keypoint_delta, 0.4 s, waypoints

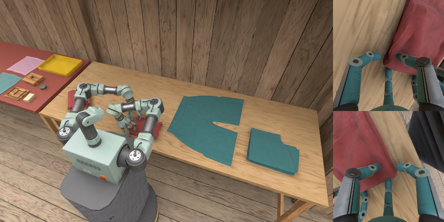R -291 1202 910, 33 94 -2, -93 32 -16, 43, tips 0 -29 147, 26 15 147, -26 15 147. L -252 1203 1037, 24 94 -23, 59 -33 -74, 42, tips 0 29 147, 25 -14 147, -25 -14 147. Base. Camera 1226, -2 74 67, 100 3 0

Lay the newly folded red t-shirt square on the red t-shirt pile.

R500501500469510495531488506t500514495i483490493m517490493 L500500500497502504502499497t500499500i499501500m502501500 B500500500
